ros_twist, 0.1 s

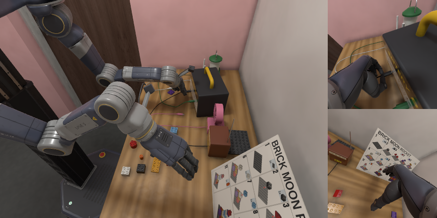R 600 -56 236, 0 0 -100, 100 0 0, 96, tips 15 -12 123, 21 106 124, 4 106 125, -13 107 122, -28 104 102. L 505 443 44, 40 8 -91, 42 -90 10, 0, tips 17 -35 107, 19 -55 108, 6 -45 66, -10 -41 59, -22 -41 53. Base. Camera 689 -282 693, -28 64 -72, 94 34 -7

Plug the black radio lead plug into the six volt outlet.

right_twist: {linear: {x: 0.000, y: 0.000, z: 0.000}, angular: {x: 0.00, y: 0.00, z: 0.00}}
right_gripper: {position: 0.096}
right_thumb: {thumb_x: 0.000, thumb_y: 0.000, thumb_z: 0.000}
right_index: {index_x: 0.000, index_y: 0.000, index_z: 0.000}
right_middle: {middle_x: 0.000, middle_y: 0.000, middle_z: 0.000}
right_ring: {ring_x: 0.000, ring_y: 0.000, ring_z: 0.000}
right_little: {little_x: 0.000, little_y: 0.000, little_z: 0.000}
left_twist: {linear: {x: 0.010, y: 0.001, z: 0.001}, angular: {x: 0.00, y: 0.00, z: 0.00}}
left_gripper: {position: 0.000}
left_thumb: {thumb_x: 0.001, thumb_y: -0.040, thumb_z: -0.021}
left_index: {index_x: 0.010, index_y: 0.030, index_z: -0.020}
left_middle: {middle_x: 0.000, middle_y: 0.001, middle_z: -0.010}
left_ring: {ring_x: -0.010, ring_y: -0.002, ring_z: -0.011}
left_little: {little_x: 0.000, little_y: 0.000, little_z: 0.000}
cmd_vel: {linear: {x: 0.000, y: 0.000}, angular: {z: 0.00}}
